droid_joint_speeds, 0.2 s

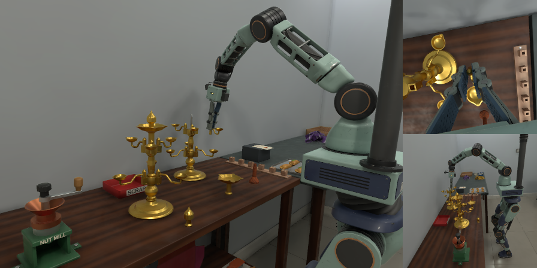R joints -15 46 -41 79 40 59 -39, 654 -88 215, 19 4 -98, 10 -99 -2, 11. Torso joints 399. Base. Camera -218 913 413, 67 -72 -18, -73 -69 3

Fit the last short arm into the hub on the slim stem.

[0.11, -0.09, 0.21, -0.12, -0.13, 0.16, -0.60, 1.00, 0.000, 0.000, 0.000, 0.00]
